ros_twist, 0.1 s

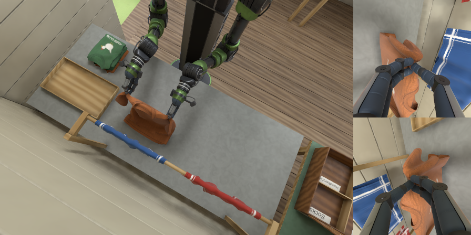R 581 -102 293, 68 0 -73, -73 8 -68, 0, tips 0 -5 145, 12 5 147, -12 5 146. L 581 146 293, 68 -1 -73, 73 7 68, 0, tips 0 6 144, 12 -6 146, -12 -5 146. Base. Camera 781 250 1157, -23 -8 -97, -50 86 5

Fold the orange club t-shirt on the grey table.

right_twist: {linear: {x: -0.099, y: 0.009, z: -0.091}, angular: {x: 0.00, y: 0.00, z: 0.00}}
right_gripper: {position: 0.000}
right_thumb: {thumb_x: 0.000, thumb_y: 0.000, thumb_z: 0.000}
right_index: {index_x: 0.000, index_y: 0.000, index_z: 0.000}
right_middle: {middle_x: 0.000, middle_y: 0.000, middle_z: 0.000}
left_twist: {linear: {x: -0.093, y: -0.008, z: -0.096}, angular: {x: 0.00, y: 0.00, z: 0.00}}
left_gripper: {position: 0.000}
left_thumb: {thumb_x: 0.000, thumb_y: 0.000, thumb_z: 0.000}
left_index: {index_x: 0.000, index_y: 0.000, index_z: 0.000}
left_middle: {middle_x: 0.000, middle_y: 0.000, middle_z: 0.000}
cmd_vel: {linear: {x: 0.000, y: 0.000}, angular: {z: 0.00}}
